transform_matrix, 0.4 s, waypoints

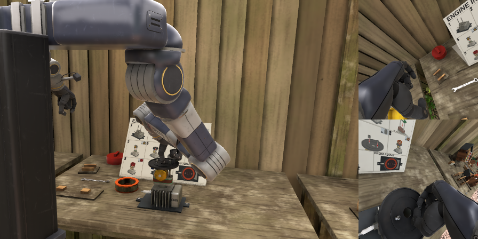R 463 -65 163, 0 0 -100, 82 -58 0, 1, tips 19 34 106, 19 55 108, 6 45 63, -10 43 56, -22 42 51. L 433 427 312, 0 0 -100, -94 -34 0, 33, tips 15 -14 109, 15 -80 110, 6 -43 74, -10 -41 66, -22 -40 59. Base. Camera -460 -522 533, 89 41 -18, 43 -90 3
right matrix: 0.575 0.818 -0.001 0.463 0.818 -0.575 0.003 -0.065 0.001 -0.002 -1.000 0.163; gripper: 0.001; thumb: 0.019 0.034 0.106; index: 0.019 0.055 0.108; middle: 0.006 0.045 0.063; ring: -0.010 0.043 0.056; little: -0.022 0.042 0.051
left matrix: 0.336 -0.942 -0.003 0.433 -0.942 -0.336 0.004 0.427 -0.004 0.001 -1.000 0.312; gripper: 0.033; thumb: 0.015 -0.014 0.109; index: 0.015 -0.080 0.110; middle: 0.006 -0.043 0.074; ring: -0.010 -0.041 0.066; little: -0.022 -0.040 0.059
base: 0.000 0.000 0.000

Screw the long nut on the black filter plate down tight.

right matrix: 0.569 0.822 -0.005 0.462 0.822 -0.569 0.001 -0.065 -0.002 -0.005 -1.000 0.163; gripper: 0.006; thumb: 0.018 0.030 0.107; index: 0.018 0.059 0.108; ring: -0.011 0.043 0.056
left matrix: 0.336 -0.942 -0.002 0.432 -0.942 -0.336 0.003 0.427 -0.004 0.001 -1.000 0.312; ring: -0.010 -0.041 0.067; little: -0.021 -0.040 0.059
